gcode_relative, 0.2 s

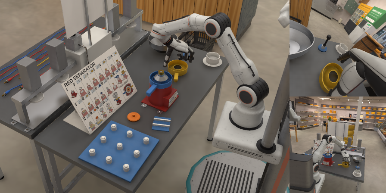R 540 -357 828, -1 -2 -100, -74 -67 2, 136, tips 21 -15 175, 34 149 177, 9 149 178, -14 57 94, -30 55 85. Base. Camera 53 1395 2086, 28 -71 -65, -93 -37 0

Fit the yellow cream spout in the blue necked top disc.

G91 G1 X-0.6 Y0.0 Z-17.0
